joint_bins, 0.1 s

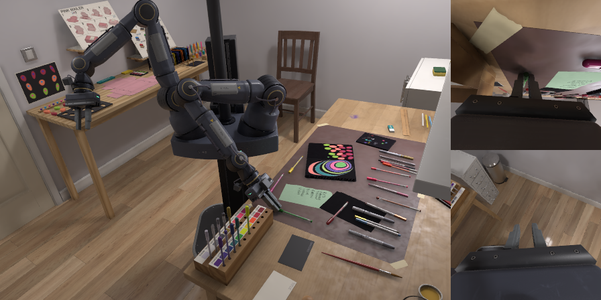R joints 46 -13 -11 113 27 48 -79, 313 -481 347, 60 2 -80, 3 -100 0, 24. L joints -67 98 -50 118 1 6 -71, 395 207 17, 33 62 -71, -88 48 1, 10. Torso joints 538. Base. Camera 1304 171 820, -85 -12 -51, -8 99 -10

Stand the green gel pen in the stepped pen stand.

128 128 128 128 128 128 128 56 127 124 126 130 126 129 127 0 128 128 128 128
